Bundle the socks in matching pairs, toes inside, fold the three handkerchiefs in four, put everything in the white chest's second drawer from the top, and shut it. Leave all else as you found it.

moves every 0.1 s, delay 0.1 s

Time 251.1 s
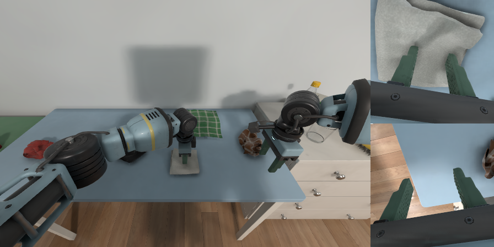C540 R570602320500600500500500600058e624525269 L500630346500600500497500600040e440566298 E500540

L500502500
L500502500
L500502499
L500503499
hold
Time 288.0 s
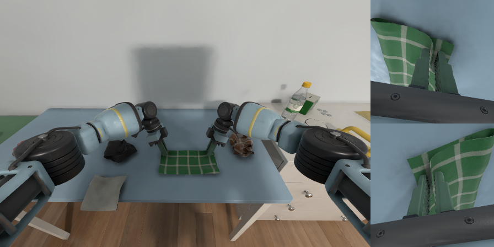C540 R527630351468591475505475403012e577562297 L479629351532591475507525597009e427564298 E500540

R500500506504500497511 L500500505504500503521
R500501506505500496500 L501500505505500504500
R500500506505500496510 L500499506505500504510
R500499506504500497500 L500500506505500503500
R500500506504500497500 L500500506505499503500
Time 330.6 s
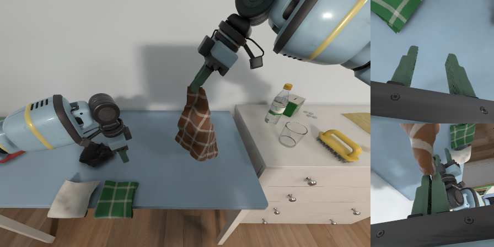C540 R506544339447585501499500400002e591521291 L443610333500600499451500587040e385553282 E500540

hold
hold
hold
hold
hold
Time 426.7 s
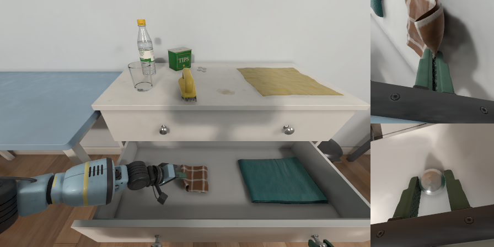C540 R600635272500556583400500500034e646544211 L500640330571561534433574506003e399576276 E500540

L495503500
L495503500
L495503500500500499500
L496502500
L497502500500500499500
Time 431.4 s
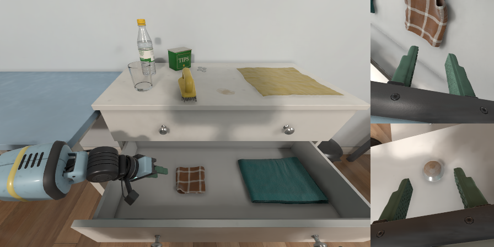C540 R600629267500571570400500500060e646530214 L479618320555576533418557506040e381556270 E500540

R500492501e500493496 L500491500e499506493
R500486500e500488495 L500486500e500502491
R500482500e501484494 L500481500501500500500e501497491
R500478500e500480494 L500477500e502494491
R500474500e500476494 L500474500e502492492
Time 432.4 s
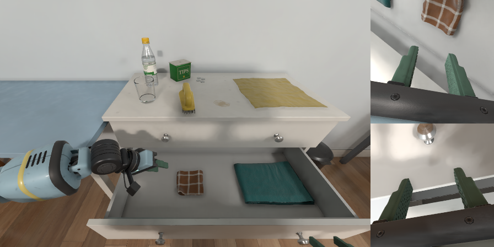C540 R600628273500570571400500500060e646531215 L479617326555576534418557506040e382568269 E500540

R500481500e500482496 L500481500e502487496
R500481500e500482496 L500481501e502488496
R500481500e500482496 L500481500e502487496
R500481500e500482496 L500481500e502487496
R500482500e500483496 L500481500e502487496
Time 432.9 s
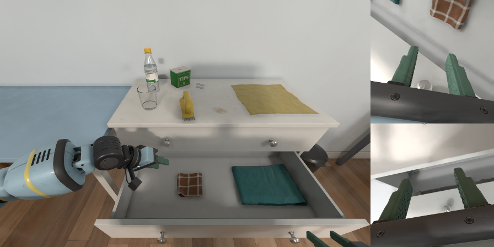C540 R601628276500570571400500500060e646531215 L479616329555576534418557507040e383572269 E500540

R500481501e500482496 L500480501e502487497
R500482501e500483496 L500482500e502487497
R500481500e500482496 L500482500e503487496
R500480500e500481496 L500480500e503486496
R500479500e500481496 L500479500e503486496
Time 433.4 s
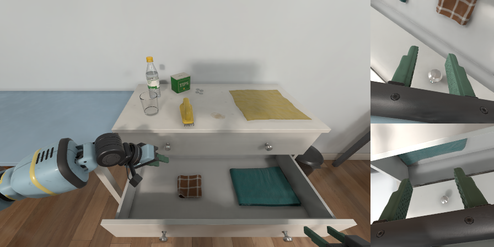C540 R601628279500570571400500500060e646533216 L479617331555576534418557506040e384575270 E500540

R500480500e500482496 L500481500e503486496
R500480500e500482495 L500480500e504486496
R500481500e500482495 L500480500e504487495
R500482499e501484495 L500482500e505489494
R500485499e501487495 L500486499e506489493
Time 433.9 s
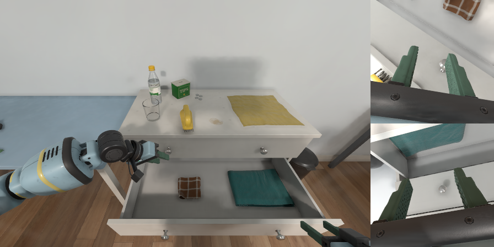C540 R601629283500570571400500500060e646534217 L479617335555576534418557506040e386579272 E500540

R500490499499500500500e501492495 L500492499e506493493
R500497499 L500498499499500500500e505501494
Le504505497
hold
hold
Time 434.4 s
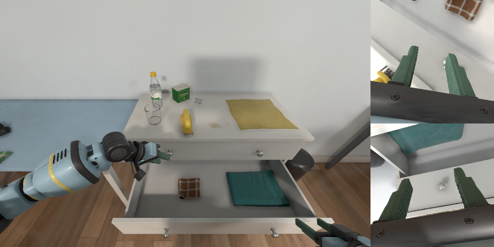C540 R601633285501571570400500500060e646539219 L479622338555577533418557506040e388586272 E500540

R493495507498496499500 L499496497503504505500
R487491514497492497500 L497495494506509509503
R484489518497490496500 L497494493506511511500
R484490517496490496497 L497495492506511511500
R484490517496490496500 L497494493506511511500
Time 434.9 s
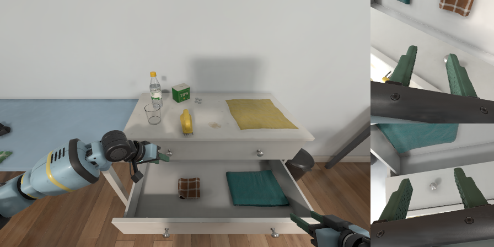C540 R596631290497574567401504491060e646540219 L478620336550580532414547518043e388583273 E500540

R484489517497490496500 L496494493506511511500
R485489517497491496500 L497494493506510511500
R485490517496491496500 L497495492506510511500
R485491517496490496500 L497494492506510511500
R484490516496490496500 L497494493506511511500
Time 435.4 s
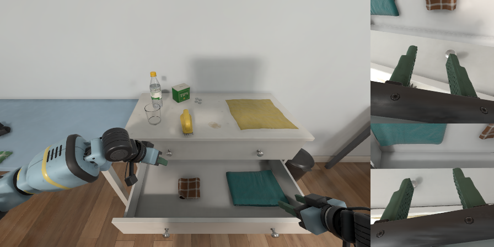C540 R588625299491579561404510473057e646548222 L476618332540586533412525539043e388579275 E500540

R485490516497490496500 L497495493506511511500
R485490517497490496497 L497494493506511511503
R484490517496490496500 L497494493506510511500
R483491515496490495500 L497494494506510511500
R480492510500489492500 L496496493506511511500
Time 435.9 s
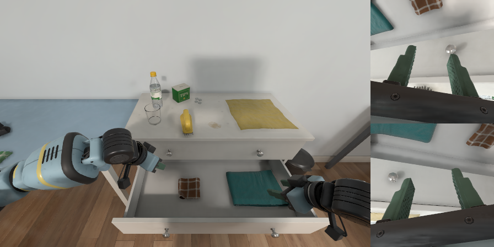C540 R580620308486584553412514455054e644564228 L474615328528589537419502558046e388575278 E500540

R477493504503488490500 L496497493506511511500
R474494501504487489500 L496497492507511512500
R474494502504487488500 L497497492507511512500e501491506
R474494502504487488500 L497497493506511512500
R474494502504487488500 L497497493506511512503
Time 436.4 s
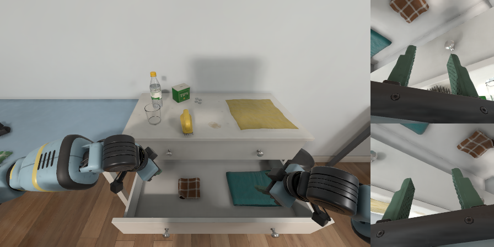C540 R567616311490585552428530438054e636578240 L473613324517588543434478572046e389571280 E500540

R474493502504487488500 L497497493506512511500
R473494502504487488497 L497497493506512511500
R474494502504487488500 L497497492507511512500
R474494502504487488500 L497497493507511512500
R474494502504488489500 L498497493506511512500
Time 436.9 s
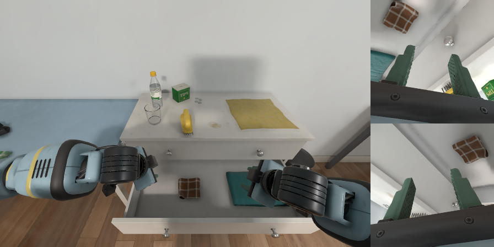C540 R553613312495582557454549426051e625587253 L471611320508586551458457580049e390567282 E500540

R473494502504487489500 L498497493506511512500
R474494502504487488500 L497497493507511511500
R474494502504487488500 L497497493507511511500
R473494502504487488500 L497496493506511512500
R476494502504488489500 L498496493506511511500
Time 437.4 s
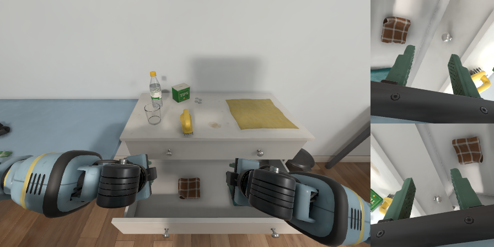C540 R539610313499579562485561422051e612590267 L469609316502580561486440579049e391565284 E500540

R485496501503493493500 L499498496504507507500
hold
hold
hold
hold
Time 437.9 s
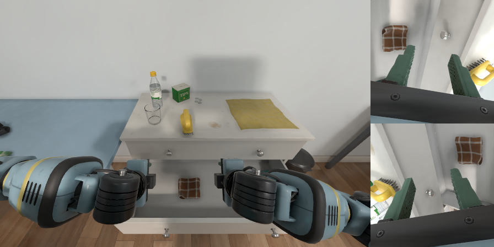C540 R532608314500576565500565424051e605590273 L469608314500576565501435576049e392564285 E500540

B500501500
B500503500
B500506500
B500509500
B500512500
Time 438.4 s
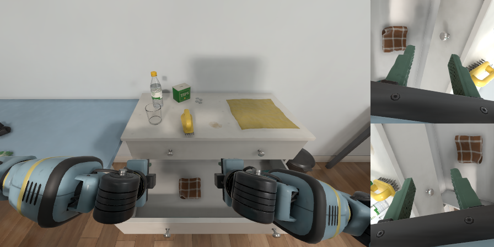C540 R532608314500576565500565424051e605590273 L469608314500576565500435576049e392564285 E500540

B500514500
B500516500
B500518501
B500520501
B500523500
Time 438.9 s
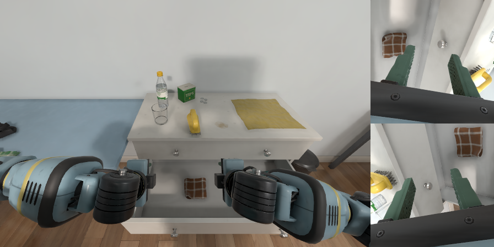C540 R532608314500576565500565424051e606590273 L469608314500576565500435576049e393564285 E500540

B501525500
B501527500
B500528500
B500530500
L500500499 B500532501
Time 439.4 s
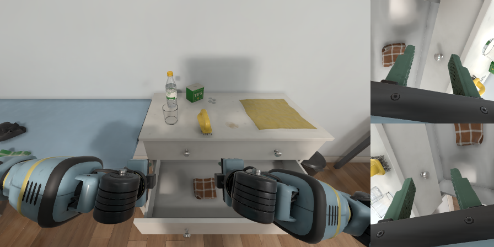C540 R532608314500576565500565424051e607590273 L469608314500576565500435576049e394564285 E500540

B500534501
B500535501
B501536500
B501537500
B500538500
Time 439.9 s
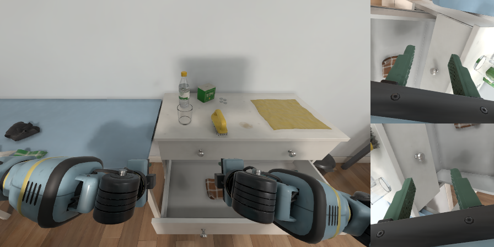C540 R532608314500576565500565424051e607590273 L469608314500576565500435576049e394564285 E500540

B500539501
B500540501
B500541501
B500541500
B501540500
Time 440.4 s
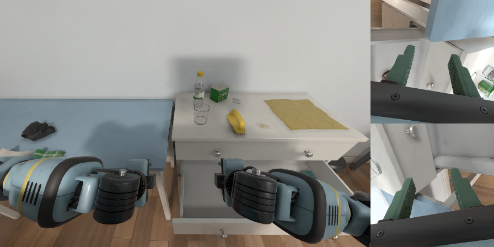C540 R532608314500576565500565424051e607590273 L469608314500576565500435576049e394564285 E500540

B501540500
B500541501
B500541501
B500540501
B500539500
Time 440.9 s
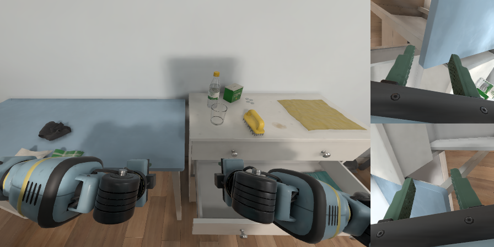C540 R532608314500576565500565424051e608590273 L469608314500576565500435576049e394564285 E500540

B500538500
B501537500
B501536501
B500535501
B500534501
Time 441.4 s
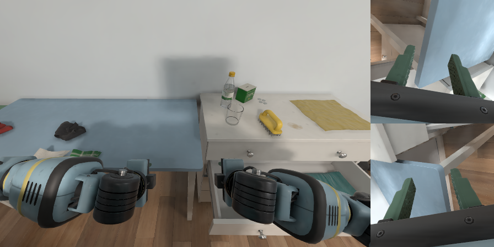C540 R532608314500576565500565424051e607590273 L469608314500576565500435576049e394564285 E500540

B500532500
B500531500
B500529500
B501527500
B501524500
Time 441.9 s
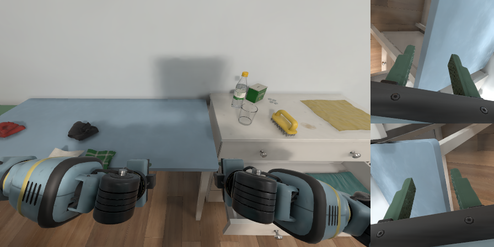C540 R533608314500576565500565424051e607590273 L469608314500576565500435576049e394564285 E500540

B500523501
B500521501
B500518500
B500516500
B500514500
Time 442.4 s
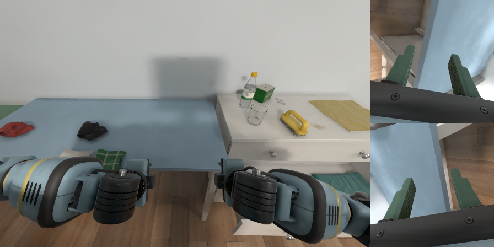C540 R533608314500576565500565424051e606590273 L469608314500576565500435576049e393564285 E500540

B500512500
B500509500
B500506500
B500504500
hold
